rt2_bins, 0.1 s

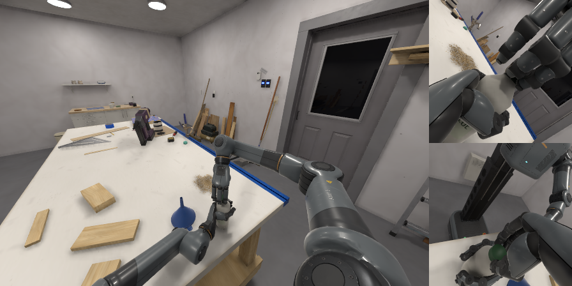R 467 -352 158, 0 -1 -100, -67 74 -1, 24, tips 16 26 123, 25 67 125, 6 66 125, -14 59 121. L 455 -392 83, -27 -96 -9, -96 27 1, 16, tips 19 -36 119, 26 -68 121, 6 -69 122, -15 -73 121. Camera 123 -53 597, 74 -54 -40, -59 -81 0

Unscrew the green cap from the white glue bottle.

0 129 128 128 128 129 151 230 128 128 128 128 128 128 128 128 128 128 128 128 128 128 128 128 128 128 251 128 128 128 128 128 128 128 128 128 128 128 128
